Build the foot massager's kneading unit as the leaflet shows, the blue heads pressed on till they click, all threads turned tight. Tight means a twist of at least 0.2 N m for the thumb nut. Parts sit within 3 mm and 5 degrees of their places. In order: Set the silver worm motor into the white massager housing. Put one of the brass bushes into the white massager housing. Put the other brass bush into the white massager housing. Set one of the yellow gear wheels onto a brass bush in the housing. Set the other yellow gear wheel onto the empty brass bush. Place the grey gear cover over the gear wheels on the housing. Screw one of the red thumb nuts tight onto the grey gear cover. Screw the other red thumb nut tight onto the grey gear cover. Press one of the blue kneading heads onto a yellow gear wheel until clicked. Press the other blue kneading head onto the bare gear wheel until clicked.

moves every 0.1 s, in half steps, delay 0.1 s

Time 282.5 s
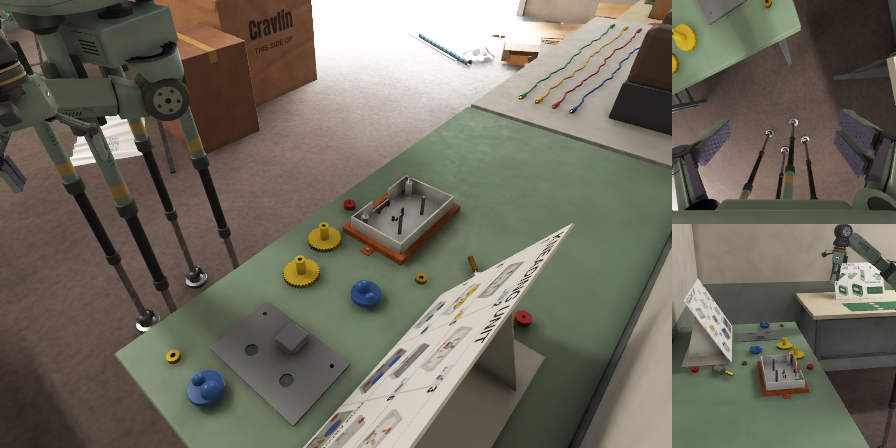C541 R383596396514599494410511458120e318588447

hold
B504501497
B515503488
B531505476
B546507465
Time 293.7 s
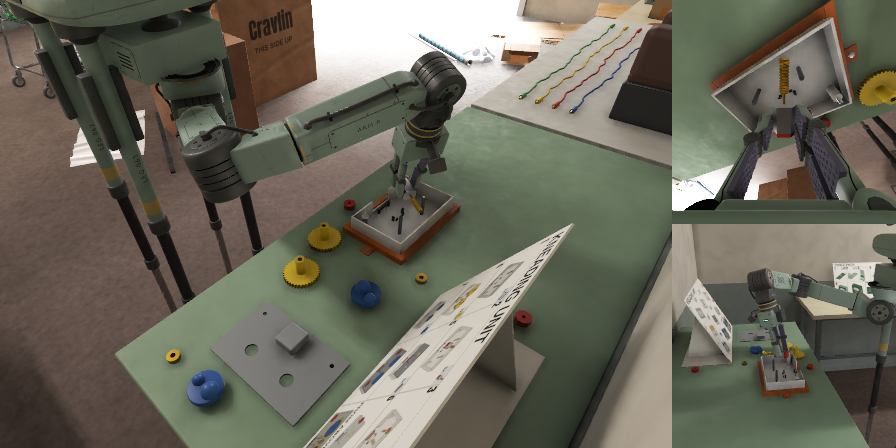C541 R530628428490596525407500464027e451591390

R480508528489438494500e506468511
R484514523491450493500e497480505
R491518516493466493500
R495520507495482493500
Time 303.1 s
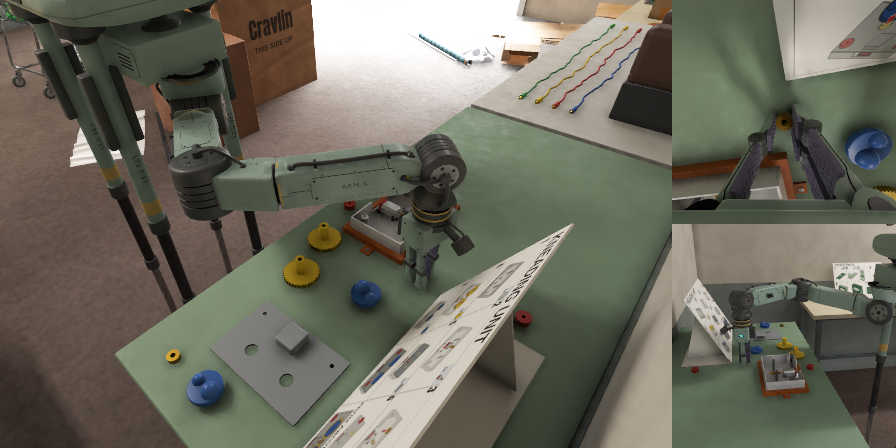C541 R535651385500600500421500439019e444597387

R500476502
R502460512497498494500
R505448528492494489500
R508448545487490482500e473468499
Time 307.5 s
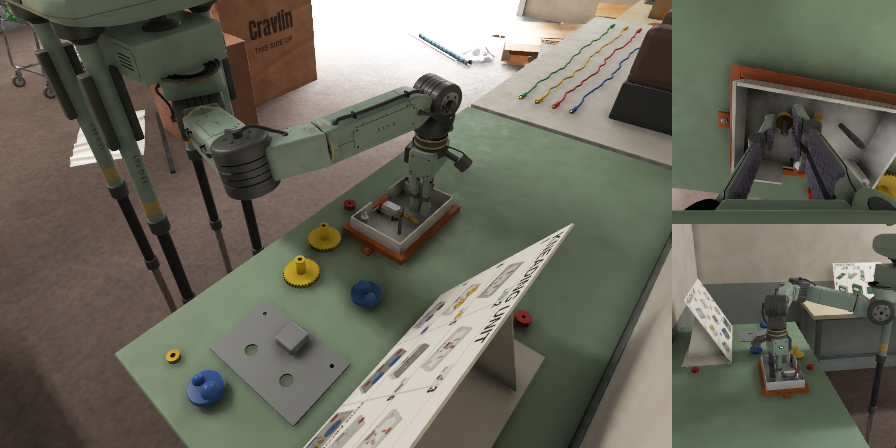C541 R542647433501600500446500416019e460593394

R500512500
R500512500
R500512500
R500512500
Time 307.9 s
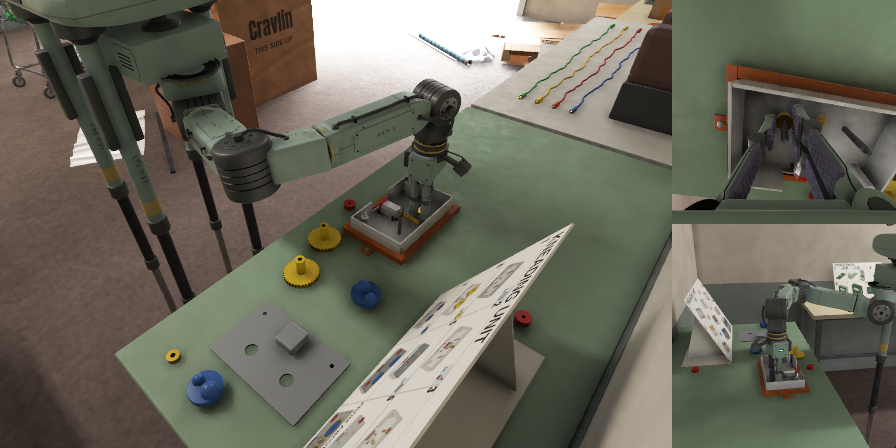C541 R542649433501600500446500416019e460594394

R500510500e500498500
R500510500
hold
R502502500
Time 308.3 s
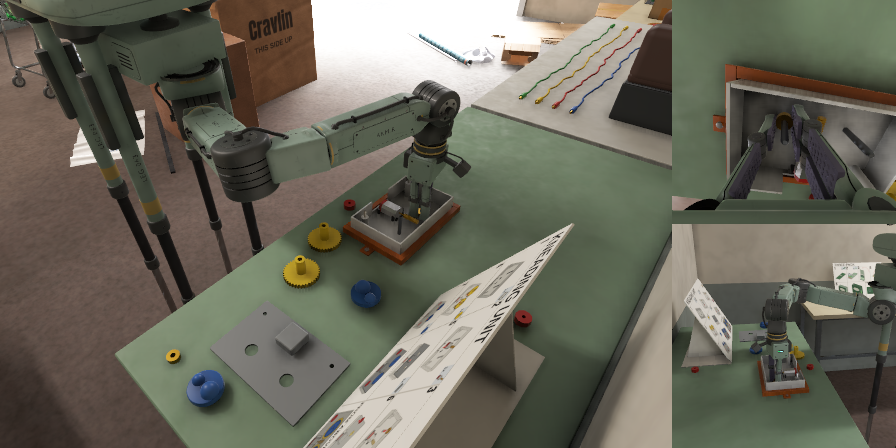C541 R542650433501600500446500416019e460594394

R500500500
hold
hold
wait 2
R500500500500500500516
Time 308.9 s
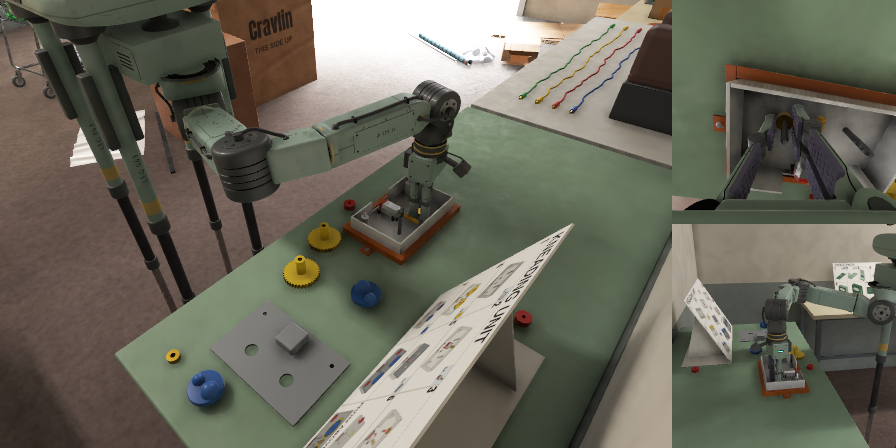C541 R542650433501600500446500416019e460594394

hold
R500500500500500502500
hold
R500498500
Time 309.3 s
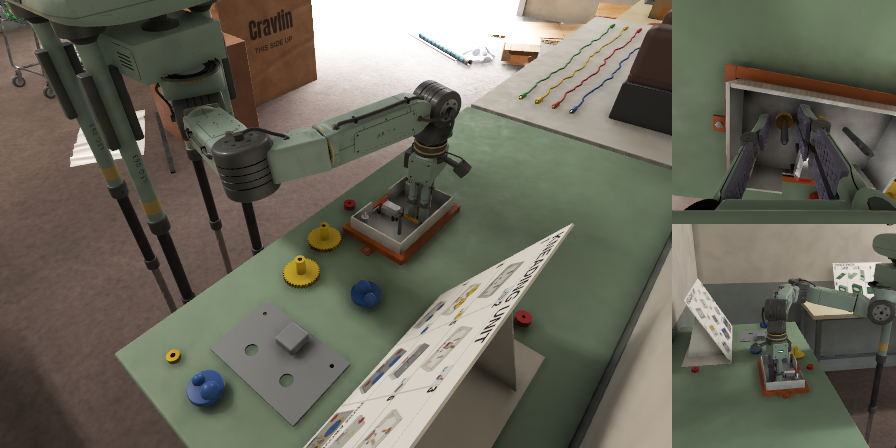C541 R542650433500600500446500416036e460594394

R500486500
R500468500
R500448500
R498432498500502498500e495466505
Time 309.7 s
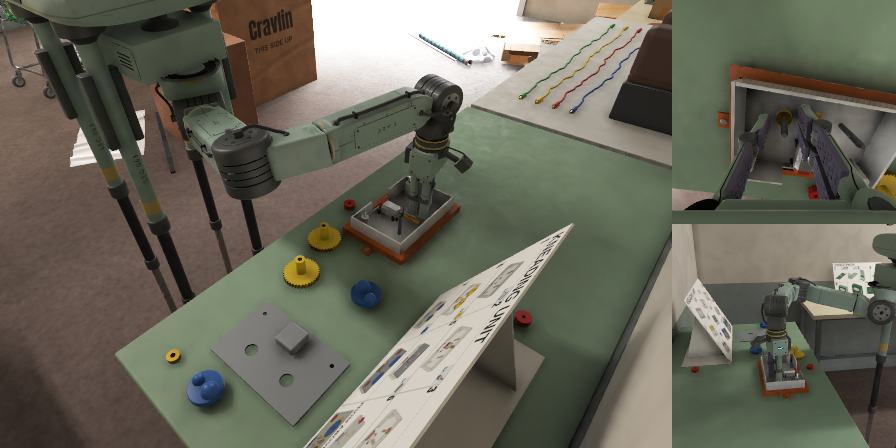C541 R542647432500600500446500416035e460593394

R479432483497506492500e466464492
R453442462495512485500e426468474
R429464443492516479500e390480460
R417484433490520475500e369492460
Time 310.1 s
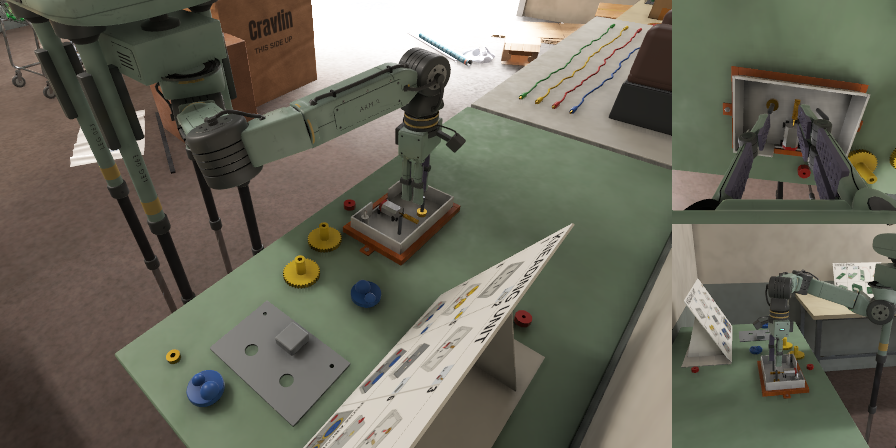C541 R536633427508600497441502419035e453586393

R413496432486520476500e362502467
R411500430486520478500e364506479
R408500429487522482500e366508489
R410500428487522486500e372510498
